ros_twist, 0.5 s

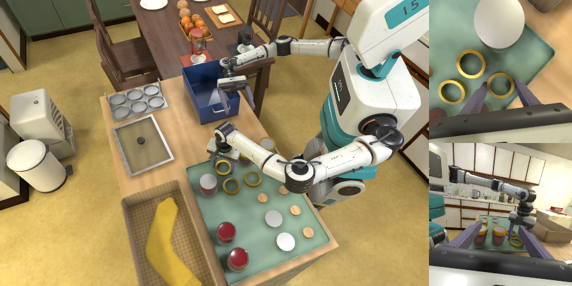R 505 -11 183, -29 95 -8, 96 29 0, 104. L 561 192 19, 0 0 -100, 95 -31 0, 73. Base. Camera 553 795 1068, 4 -57 -82, -100 -8 0

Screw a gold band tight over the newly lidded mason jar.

right_twist: {linear: {x: 0.000, y: 0.000, z: 0.000}, angular: {x: 0.00, y: 0.00, z: 0.00}}
right_gripper: {position: 0.104}
left_twist: {linear: {x: 0.013, y: 0.025, z: 0.152}, angular: {x: 0.00, y: -0.01, z: 0.28}}
left_gripper: {position: 0.067}
cmd_vel: {linear: {x: 0.000, y: 0.000}, angular: {z: 0.000}}
